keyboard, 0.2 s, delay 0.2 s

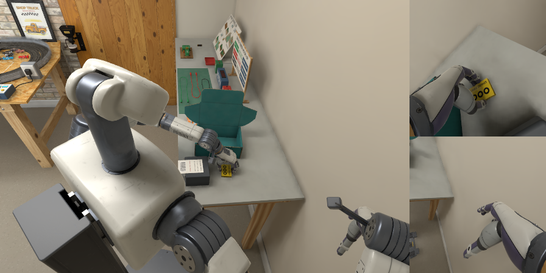R 416 589 245, 0 100 0, 67 0 74, 96, tips 15 -12 123, 23 106 124, 6 106 125, -10 40 66, -21 39 60. L 156 899 676, 0 100 0, -100 0 1, 42, tips 15 -18 124, 24 -75 125, 6 -75 125, -10 -40 60, -21 -40 55. Base. Camera 915, 4 71 71, 100 -5 0

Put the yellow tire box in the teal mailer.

L> a1 r18 w1 x14 thumb -1 7 4 index 0 -4 2 middle 1 -3 2 little 0 -1 -1
